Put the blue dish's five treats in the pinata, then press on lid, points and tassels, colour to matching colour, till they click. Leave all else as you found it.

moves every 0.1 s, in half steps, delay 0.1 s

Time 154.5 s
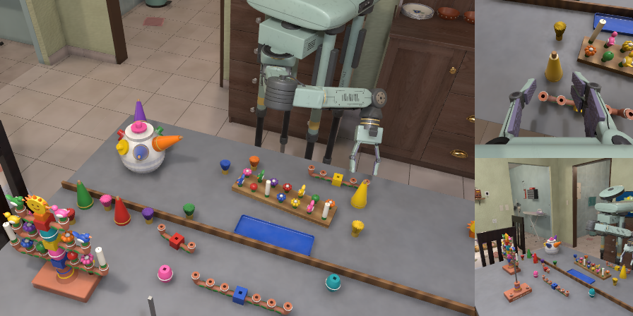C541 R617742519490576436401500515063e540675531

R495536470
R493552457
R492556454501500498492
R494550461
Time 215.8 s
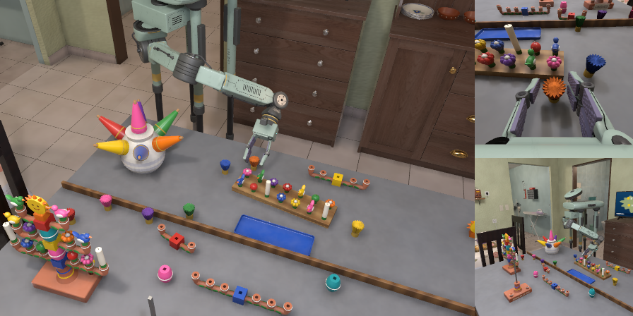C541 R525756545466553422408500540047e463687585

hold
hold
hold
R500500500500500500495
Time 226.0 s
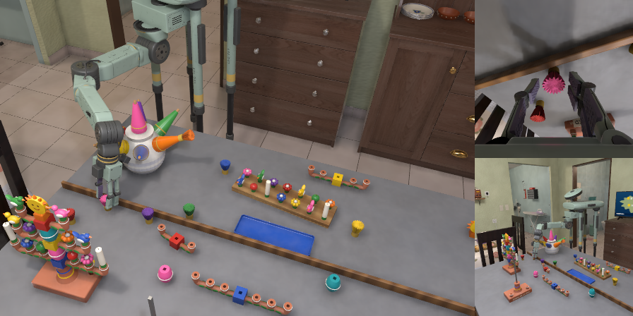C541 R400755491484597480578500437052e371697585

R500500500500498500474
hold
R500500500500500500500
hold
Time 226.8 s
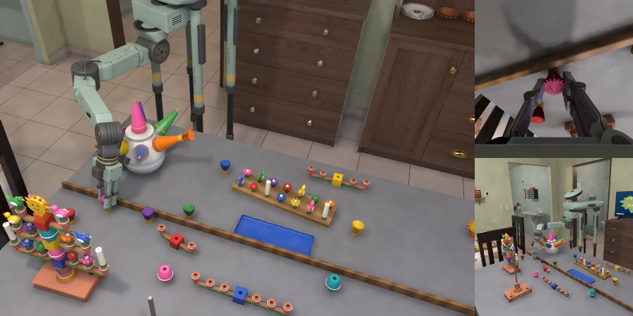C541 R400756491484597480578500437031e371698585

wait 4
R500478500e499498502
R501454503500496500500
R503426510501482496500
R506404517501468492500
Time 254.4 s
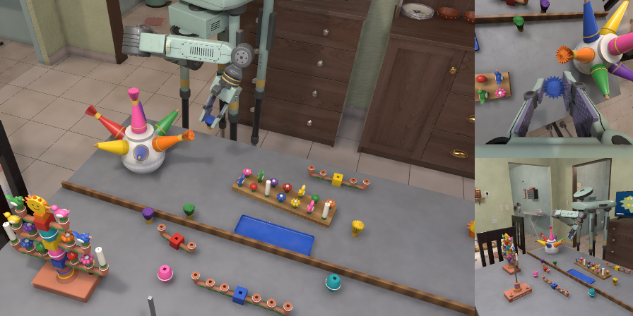C541 R486710541458589481420474555031e425659577

B484545500
B484546499
B485545499
B485545500
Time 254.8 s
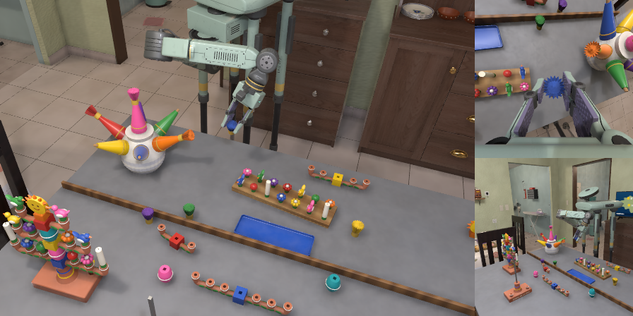C541 R505710534458589481421474555031e444659570

B485544500
B484545500
B484545500
B485543500
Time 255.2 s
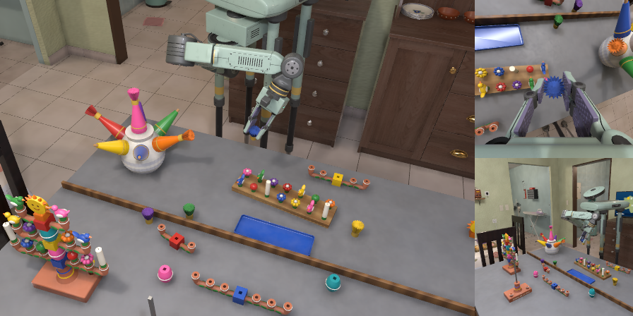C541 R524710527458589481421474555031e463659563

B486542500
B487540499
B487539499
B487536500
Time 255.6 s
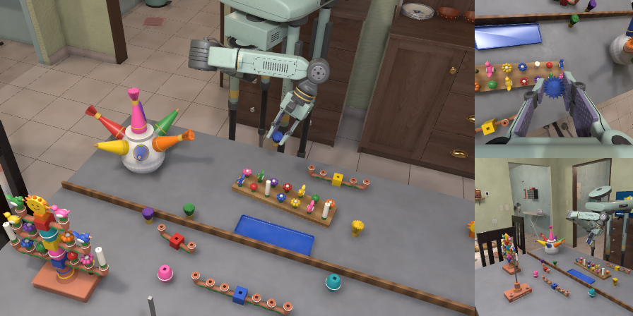C541 R542710520458589481421474555031e481659556

B488533500
B489532500
B490529500
B491526500
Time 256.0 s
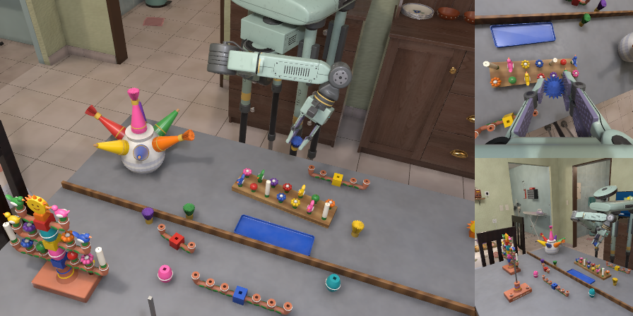C541 R557710515458589481421474555031e496659551

B492523500
B493520500
B494517500
B495514500
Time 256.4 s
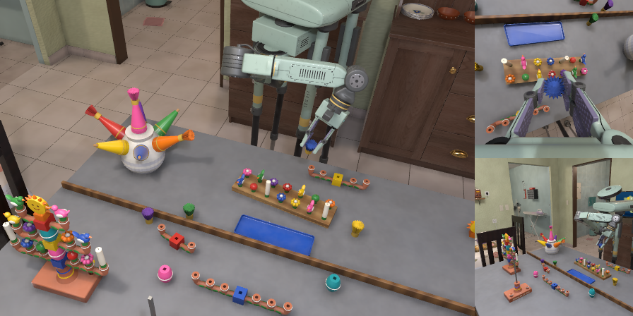C541 R568710511458589481421474555031e506659547

B497511500
B498508500
hold
hold
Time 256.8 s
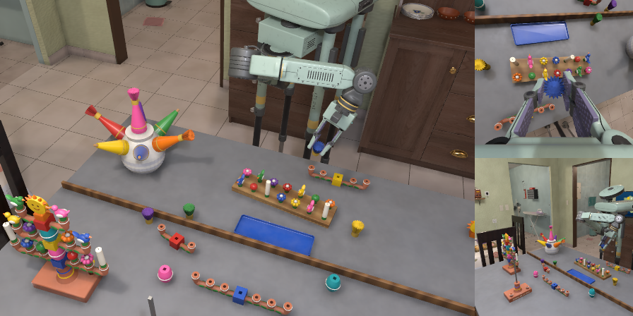C541 R572710509458589481421474555031e511659545

hold
hold
hold
R482492491502498501500
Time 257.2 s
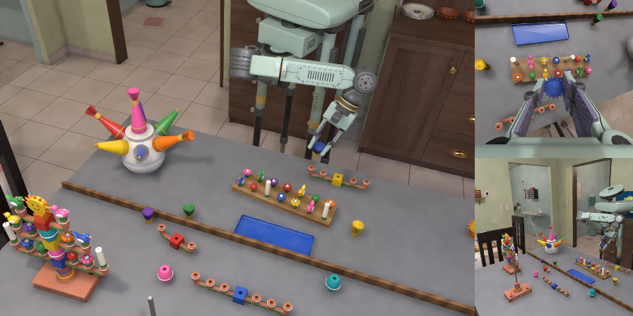C541 R572710509458589481421474555031e511659545

R461484480506498500500
R435474468513498501500
R416468458514496501500
R398462453516494504500
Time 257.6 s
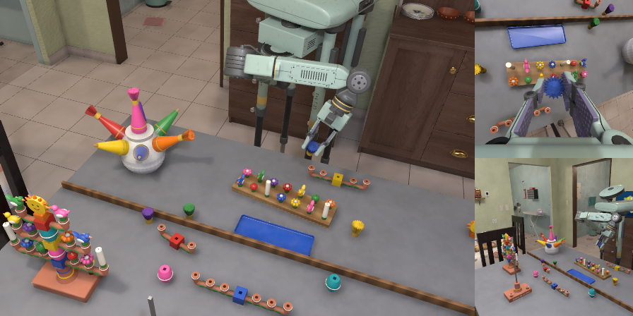C541 R565707505458589485420471552031e507659547

R384462450516492504500
R380468455516492502500e463490535
R378476460518494503500e466488536
R375482468516494502500e468492532
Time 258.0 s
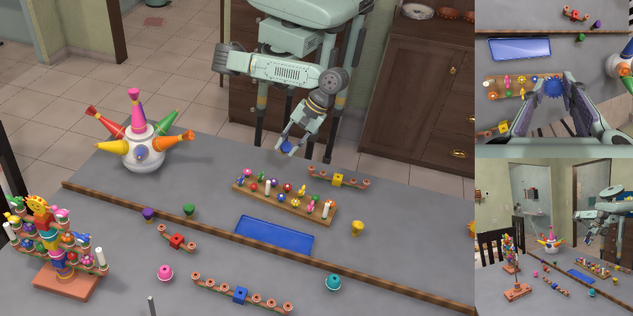C541 R541699495457590494418464544031e497659554

R372490471516492502500e467500530
R370496476515492500500e469506524
R368502480515494500500e470512521
R368508485515494500500
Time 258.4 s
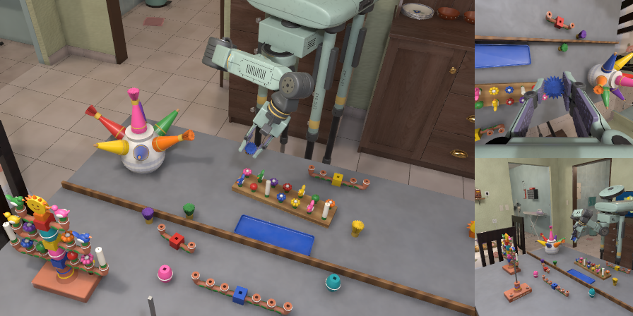C541 R513696489457590504416459535031e490659560

R371514490515492500500
R367520495515492500500
R369524500513494499500
R370528502513494499500
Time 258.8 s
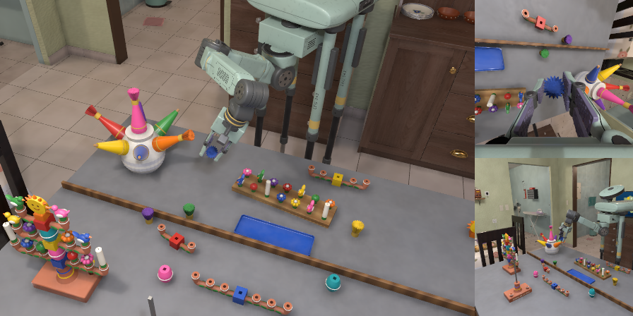C541 R485699486458590513414456526031e485662563

R371532505512494498500
R375534507512494498500
R377534507512494498500
R383534508512494498500
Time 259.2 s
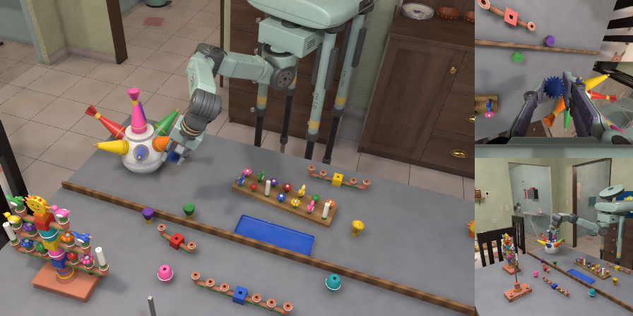C541 R457705487460589520412457518031e481668564

R395534510510494497500
R424532517507494498500
R452528524
R474522526
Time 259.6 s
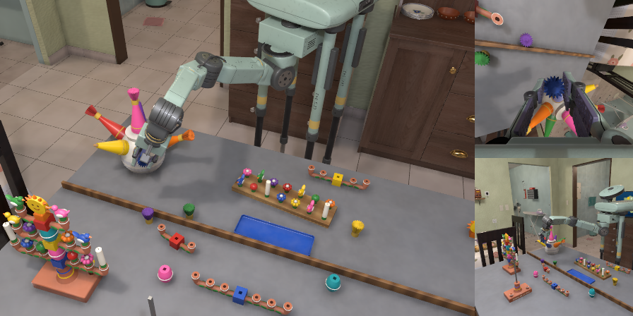C541 R435712490462589526410458511031e479674561

R488518525500500500500
R497510514
R500504504
hold
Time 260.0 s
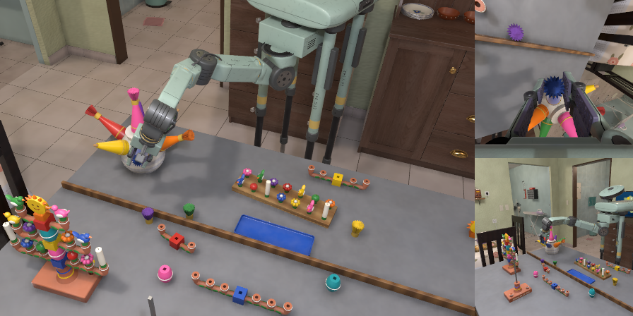C541 R431716495461589526410458511031e475674567

hold
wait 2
R500500500
R499504504501498503500
R497506507503496503500
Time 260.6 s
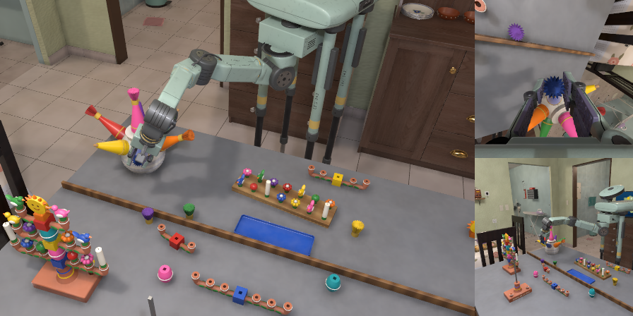C541 R431716495461589526410458511031e475674567

R496506509
R499506508500498500500
R499506508
R499504508
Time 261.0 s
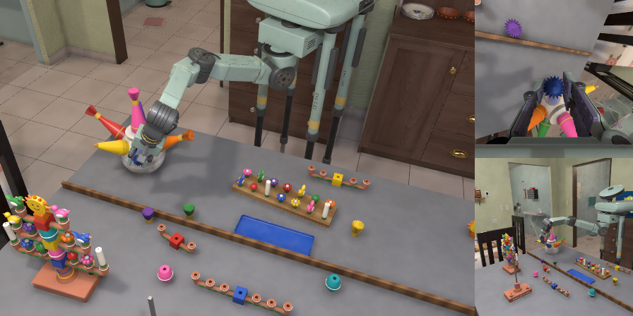C541 R431718497459588526411456508031e473674569

R500504506
R500504506
R500504506
R499504508
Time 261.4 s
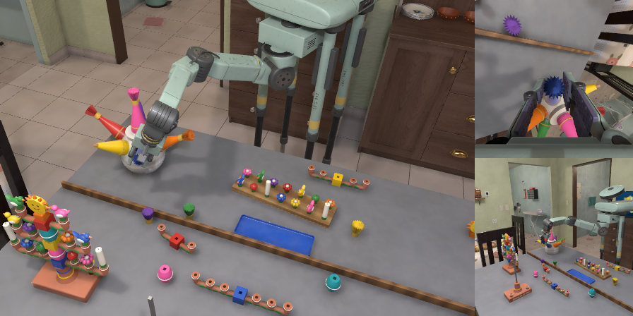C541 R430719499459588526411456508031e472674571

R497506507
R497504507
R499506508
R498506510
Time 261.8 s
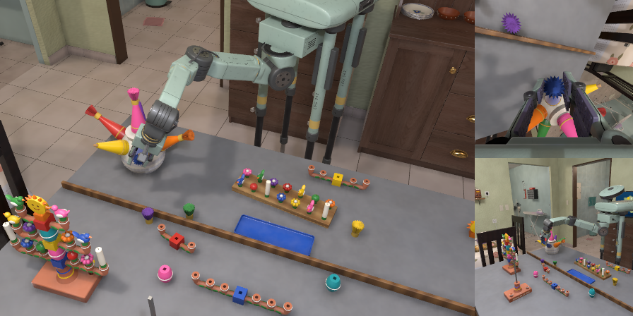C541 R430719500459588525410456508031e471674573

R498500499
hold
hold
hold
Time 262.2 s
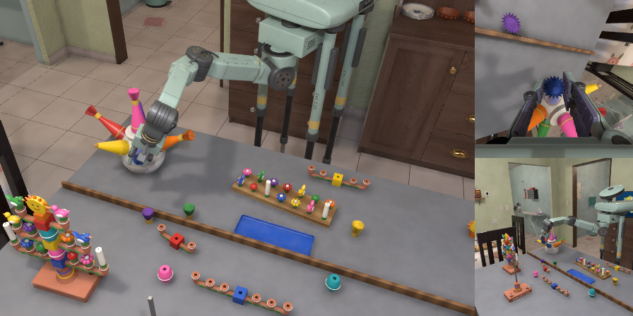C541 R430719500460588525410456509031e472674572

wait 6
R498498499
hold
R501498498
hold
hold
R500498500500500500513
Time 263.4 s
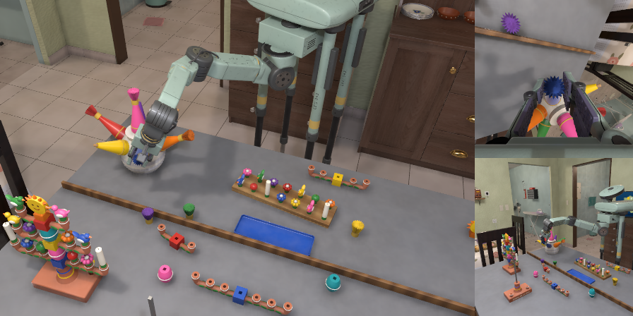C541 R430719500460588526410456509031e472674572

hold
R500500500
hold
hold
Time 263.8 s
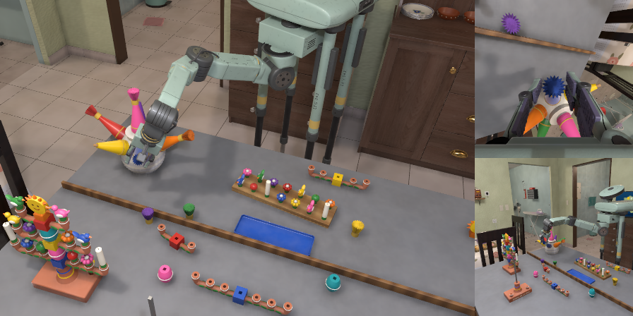C541 R430719499460588526410456509044e472674572

hold
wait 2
R508484497500500500505
R517466490499500502500
R535448482490502505500
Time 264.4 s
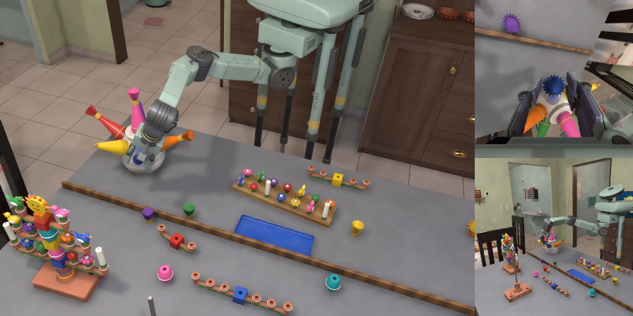C541 R431717499460588526410456509046e472674572

R551448479476504508504
R565478487461508512500
R574518497450510512500
R581548502442512511500e455512596
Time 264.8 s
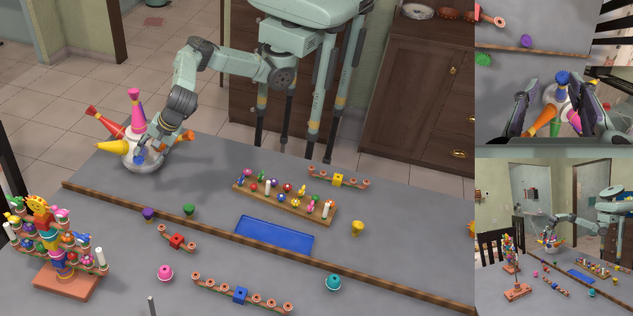C541 R443710496454588509415453522053e472668578

R588566505436512509500e448552589
R591578508435512507500e451572575
R589584509437510503500e461574562
R588588507435508500500
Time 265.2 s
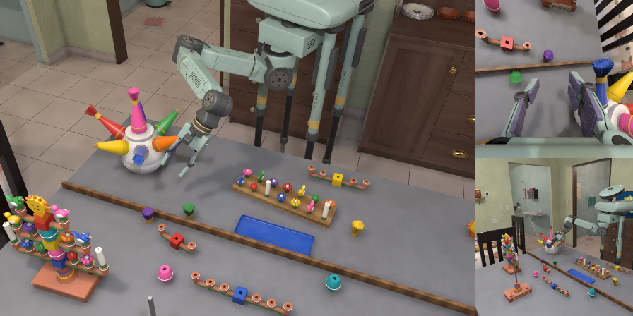C541 R461724497446580473421463549053e462676596

R583590503434506500500e478572534
R567588494437504497500e483578521
R537574478448500495500
R510558470463498496500
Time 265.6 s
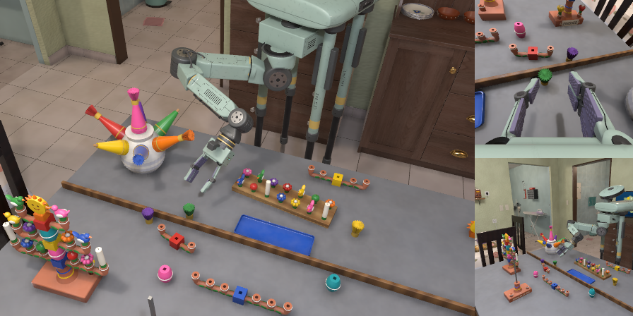C541 R477743497445560442423491563053e457692603

R492538471481498499500
R486518481
hold
hold
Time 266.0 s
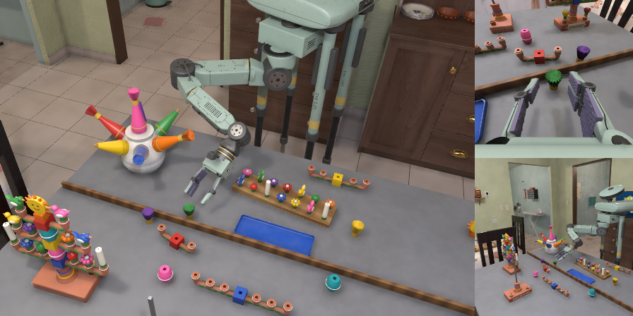C541 R476750492446553434422499563053e456703604

hold
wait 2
R492508488
R483516478501500498500
R478522470
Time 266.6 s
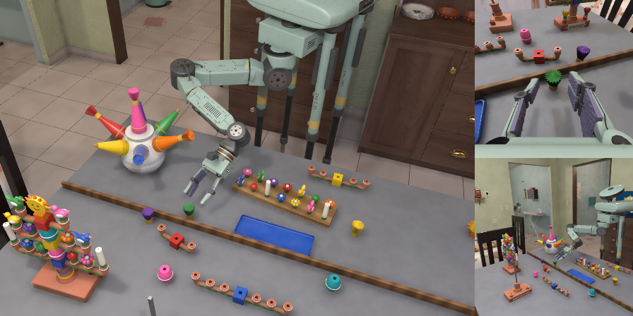C541 R475750491446553434422499563053e456704603

R476524469498498499500
R480520475
R485516483500500500500
R493506491
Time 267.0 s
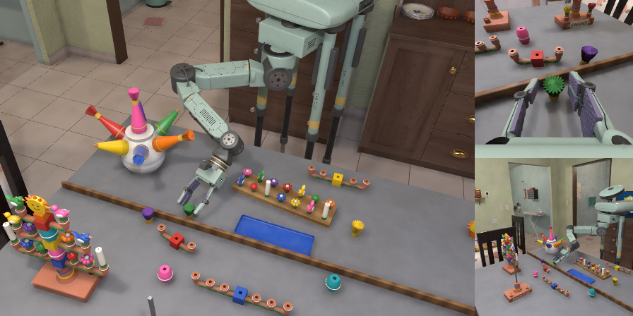C541 R470755484447553434422500562053e456707601

R497502497
hold
R500500500500500500473
hold
